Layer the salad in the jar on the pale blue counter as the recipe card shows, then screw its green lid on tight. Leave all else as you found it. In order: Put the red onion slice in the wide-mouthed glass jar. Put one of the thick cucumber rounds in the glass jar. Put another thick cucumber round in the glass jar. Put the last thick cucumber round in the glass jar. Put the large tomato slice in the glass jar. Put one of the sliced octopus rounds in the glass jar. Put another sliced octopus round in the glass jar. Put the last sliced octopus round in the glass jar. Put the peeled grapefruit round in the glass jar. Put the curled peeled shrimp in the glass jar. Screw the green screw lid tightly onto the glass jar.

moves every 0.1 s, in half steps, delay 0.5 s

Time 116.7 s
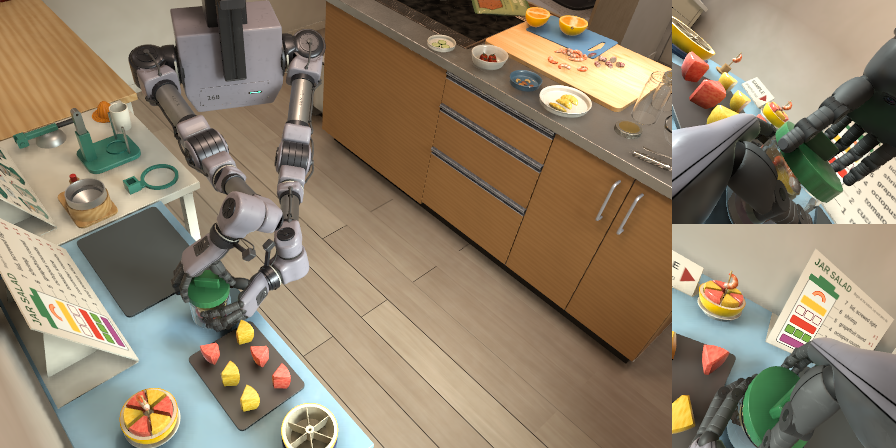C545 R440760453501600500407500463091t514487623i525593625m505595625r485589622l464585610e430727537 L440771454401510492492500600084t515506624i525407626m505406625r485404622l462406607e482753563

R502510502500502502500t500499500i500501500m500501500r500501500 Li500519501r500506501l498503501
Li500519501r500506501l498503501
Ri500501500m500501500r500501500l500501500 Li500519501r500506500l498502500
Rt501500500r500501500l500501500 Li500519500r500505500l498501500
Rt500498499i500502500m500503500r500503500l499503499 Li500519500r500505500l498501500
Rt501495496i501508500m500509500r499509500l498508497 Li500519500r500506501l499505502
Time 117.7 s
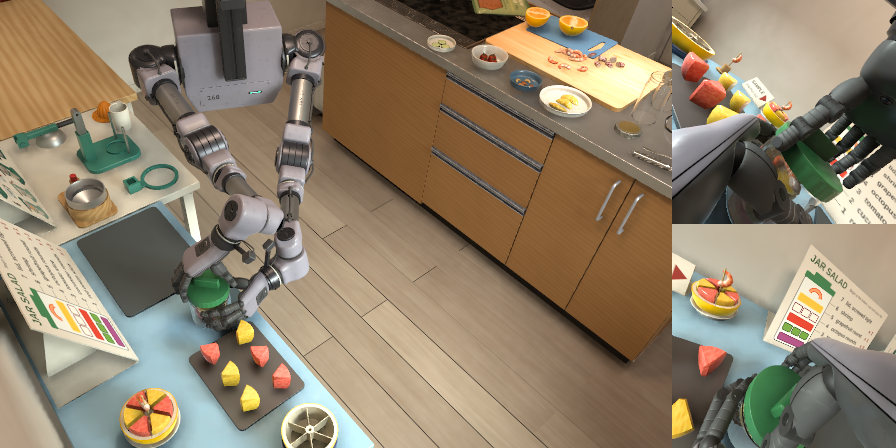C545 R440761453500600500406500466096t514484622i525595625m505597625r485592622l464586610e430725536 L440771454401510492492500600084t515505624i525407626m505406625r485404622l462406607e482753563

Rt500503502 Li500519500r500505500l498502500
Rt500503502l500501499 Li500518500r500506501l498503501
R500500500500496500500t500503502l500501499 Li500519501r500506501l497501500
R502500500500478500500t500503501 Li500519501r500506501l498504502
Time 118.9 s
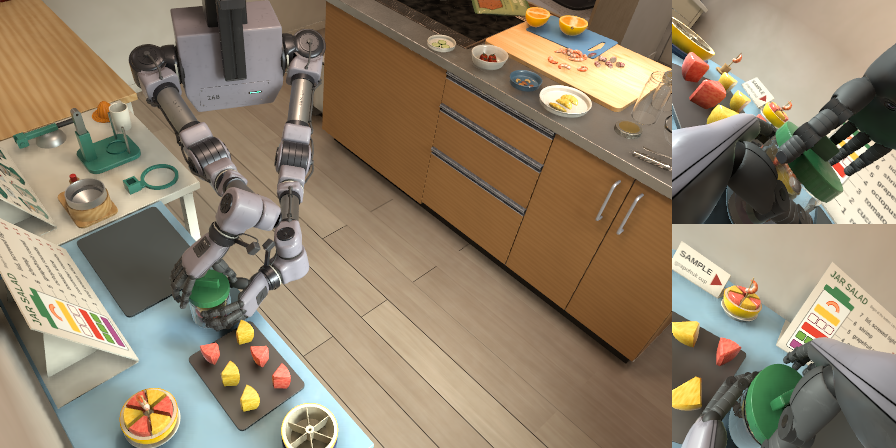C545 R441761453500600500421500439096t515484621i526610622m505611624r483610620l459606600e430739540 L440771454401511492492500600084t516506624i525407626m505406625r485404622l462407608e482753563

R500498502500410500500 Li500519500r500505500l498505502
R500498502500410500500 Li500519500r500505500l497500500
R499500504500408498500 Li500518500r500506501l497500500
R499498504502410498500 Li500519500r500506501l497502500
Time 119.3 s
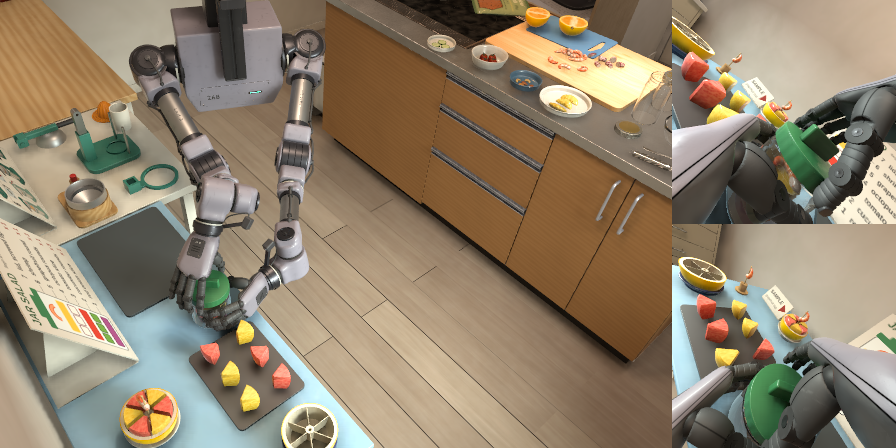C545 R442761454500600500487500401096t515484621i526610622m505611624r483610620l459606600e425755545 L440771454401510492492500600084t515506624i525407625m505406625r485404622l462406607e482753563

R500498502502408500500 Li500519500r500506501l497502501
R500498502502408500500 Li500519500r499505500l497501500
R498498502502412498500 Li500519500r499505500l498505502
R496498501502430498500 Li500519500r499505500l498505502
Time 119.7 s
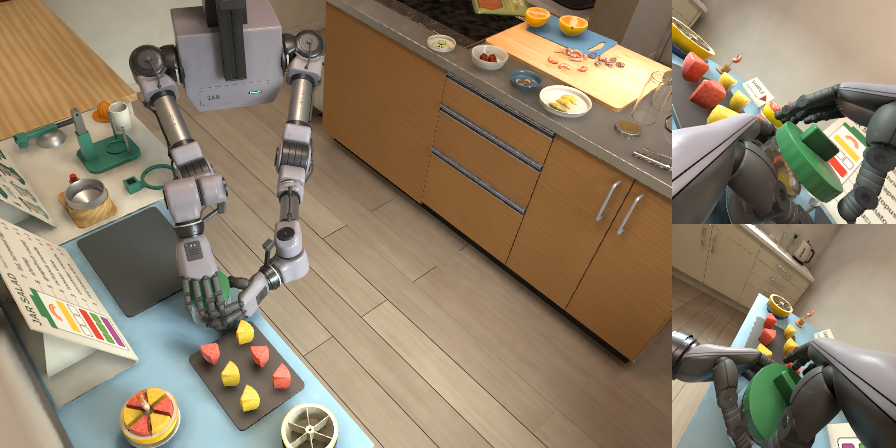C545 R442761455499600499554500416096t515484621i526610622m505611624r483610620l459606600e415756540 L440771454401511492492500600084t515506624i525407625m505406625r485404622l462406607e482753563

R496498501502450498500 Li500519501r500506501l498505502
R498498502502476500500 Li500518501r500506501l497502500
R500498502500492500500 Li500518501r500506501l497502500
Li500519500r499505500l497503501
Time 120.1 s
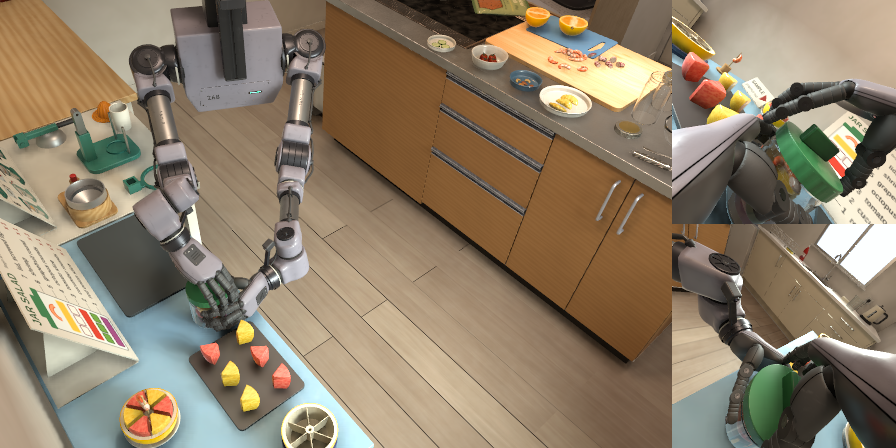C545 R442761455499600499593501462096t515484621i526610622m505611624r483610620l459606600e408749532 L440771454401510492492500600084t515506624i525407625m505406625r485404622l462406607e482753563

Li500519500r499505500l497504501
Ri500496502m500497501r500498501l500499501 Li500519500r499505500l497503501
Rt500504503i499493503m500493502r501494502l501496503 Li500518500r499506501l497503501
Rt500504502 Li500518500r499506501l497503501
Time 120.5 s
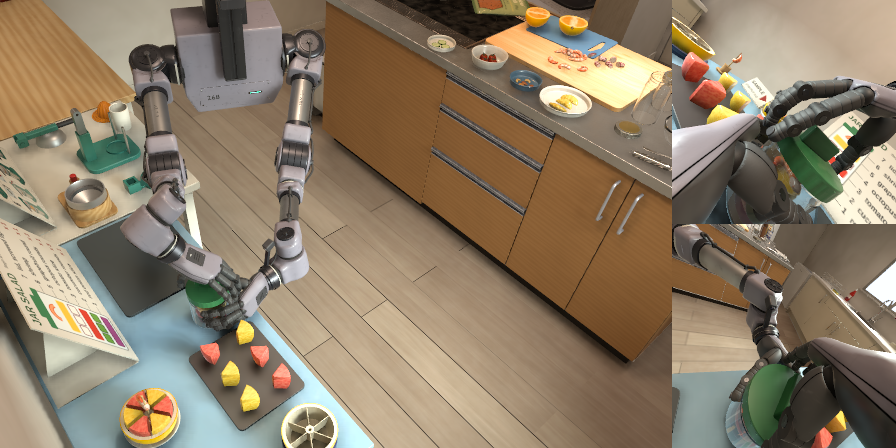C545 R441760456500600500600500501096t515484621i526610622m505611624r483610620l459606600e405738527 L440771454401511492492500600084t515506624i525407626m505406626r485404622l462407607e482753563

Rt500504502i499495502m500495501r500495501l501494503 Li500518500r499506501l497502500
Rt500504502i500496501m500495500r500495500l501496502 Li500518500r499505500l496502500
Rt499500500i500496500r500495500 Li500518500r499505500l497502500
Rt500499500i500497500m500495500r500495500l500501500 Li500518500r499505500l497503501
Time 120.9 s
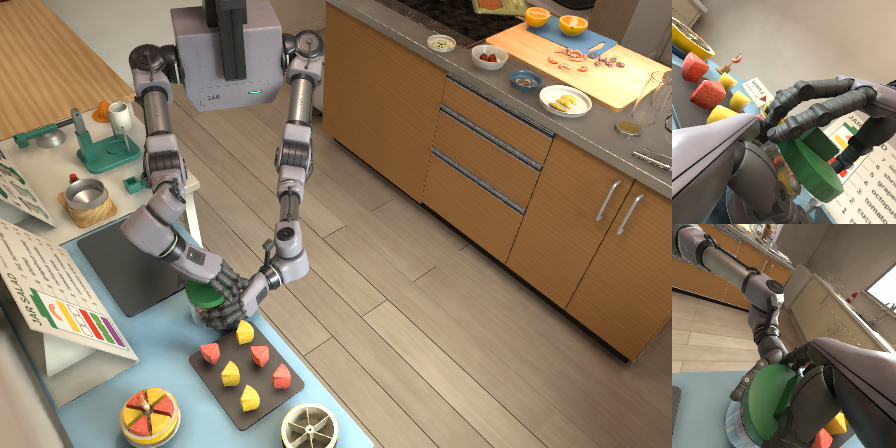C545 R441760456500600500600500502096t515484621i526608623m505609624r484609620l459606601e405738527 L440771454401511492492500600084t516506624i525408626m505406626r485404622l462407608e482753563

Ri500497499m500495500r500495500 Li500518501r499505500l497503501
Ri500496500m500495500r500495500 Li500518501r499505501l497503501
R500502500i500496500m500500499r500495500l500498501 Li500518500r499506501l496503501
Rt500502501i500499500m500499500r500495500l501496502 Li500519500r499506501l496502500
